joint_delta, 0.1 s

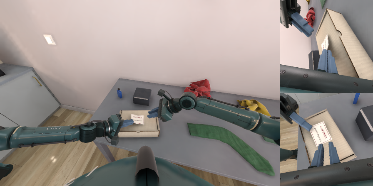R joints 59 45 -78 108 83 -44 -26, 440 -37 121, 14 69 -71, 98 -19 2, 14. L joints 53 57 -96 122 -13 -18 -20, 404 67 95, 53 -73 -44, -24 37 -90, 0. Torso joints 435. Base. Head 3 42. Camera 113 4 570, 74 4 -67, 5 -100 0

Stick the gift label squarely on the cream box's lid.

R492451487486444508549500 L500500500500500500500503 B500500500 E500500
